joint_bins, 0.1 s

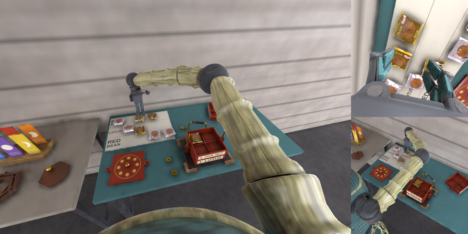R joints 100 6 65 63 111 74 -44, 897 99 107, -1 -1 -100, -99 -10 1, 78. Torso joints 618. Base. Head -10 41. Camera 133 -14 694, 74 -13 -66, -17 -98 0

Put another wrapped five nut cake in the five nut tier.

123 121 127 116 129 129 131 177 128 128 128 128 128 128
